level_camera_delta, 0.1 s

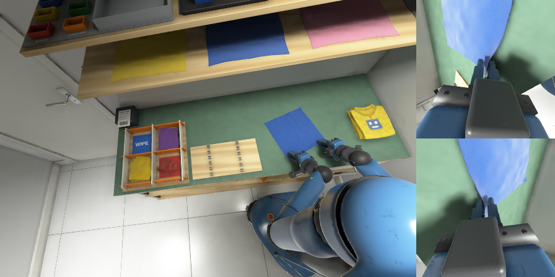R 502 1017 367, -24 74 63, -26 -67 70, 14. L 339 1016 306, -24 74 63, 26 67 -69, 14. Base. Camera 1044, -10 92 38, 99 11 0

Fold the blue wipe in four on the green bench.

R504497492500500500503 L503497490499500500500 B500500500
